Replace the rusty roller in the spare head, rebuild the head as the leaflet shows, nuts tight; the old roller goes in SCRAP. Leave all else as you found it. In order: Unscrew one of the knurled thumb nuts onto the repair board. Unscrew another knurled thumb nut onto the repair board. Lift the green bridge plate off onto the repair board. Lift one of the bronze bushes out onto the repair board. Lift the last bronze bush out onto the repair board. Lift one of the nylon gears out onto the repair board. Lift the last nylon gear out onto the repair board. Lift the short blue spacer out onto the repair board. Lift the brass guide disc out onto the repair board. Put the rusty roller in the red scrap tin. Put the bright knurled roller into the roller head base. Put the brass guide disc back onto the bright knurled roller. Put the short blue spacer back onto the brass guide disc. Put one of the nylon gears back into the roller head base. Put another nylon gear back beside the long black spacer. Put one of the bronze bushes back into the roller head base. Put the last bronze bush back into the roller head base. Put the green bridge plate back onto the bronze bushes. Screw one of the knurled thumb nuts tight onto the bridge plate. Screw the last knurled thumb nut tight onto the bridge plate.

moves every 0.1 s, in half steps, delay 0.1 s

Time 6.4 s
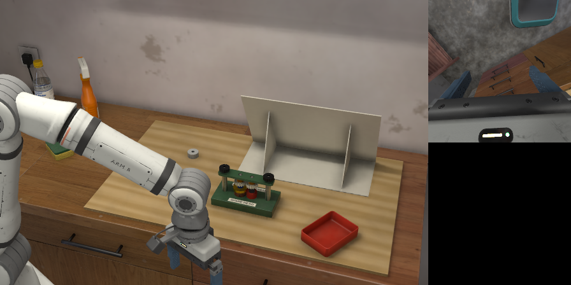C533 R483724464500600500428500569110e400626479

hold
B500500496
B500500486
B500500471
R501500498 B500500454
B500500438
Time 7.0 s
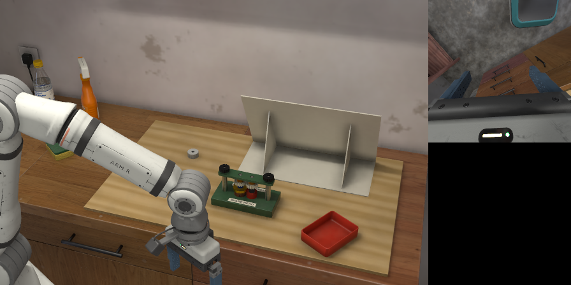C533 R483724462500600499430500571110e400626478

R499500498 B500500423
R499500498 B500499411
B501499402
B501499396
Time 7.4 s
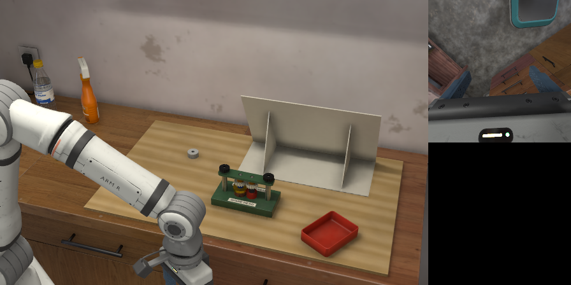C533 R479724444500600500441500580110e400626473

B501499394
B501499394
B502497400
B500498410
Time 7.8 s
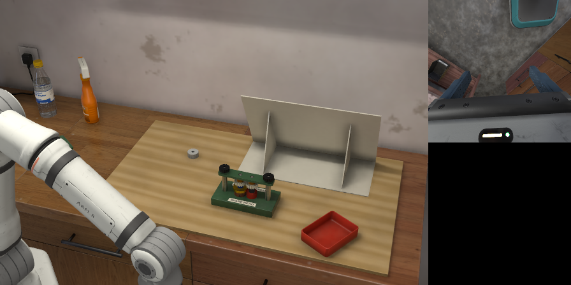C533 R470724420500600500459500591110e399626465

B498499423
B499497440
B499496457
R504502501 B500497473
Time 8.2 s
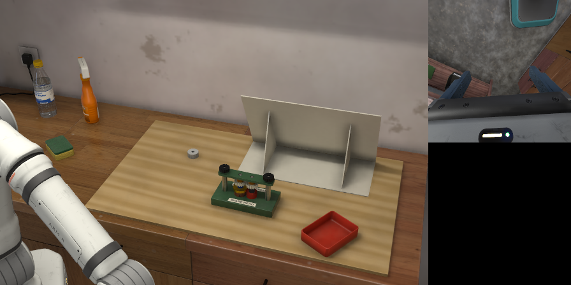C533 R460724403500600500475500597110e398626460

B506496484
B517496491
R506502500 B529497499
B537499509
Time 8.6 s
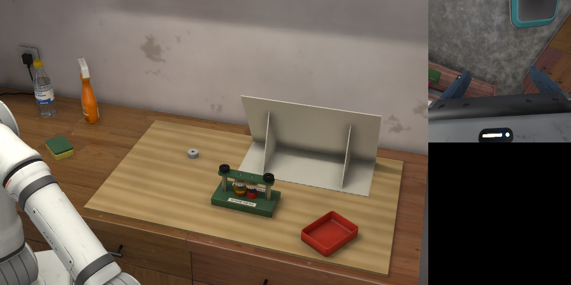C533 R459724398500600500481500598110e401626458

R503500503 B541500512
B542500512
B540501512
B534501512
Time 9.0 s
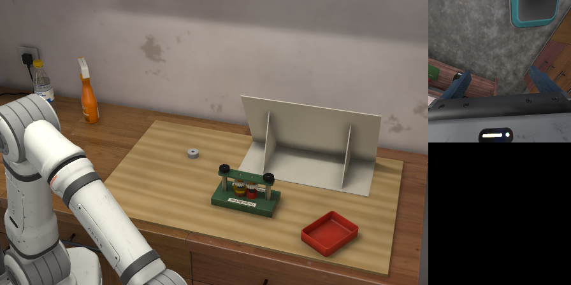C533 R477724401500600500482500598110e418626461

B525501512
B513501512
hold
hold
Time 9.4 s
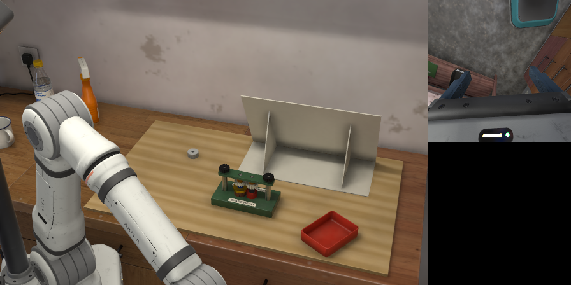C533 R489724403499600500481500598110e429626463

hold
hold
hold
hold
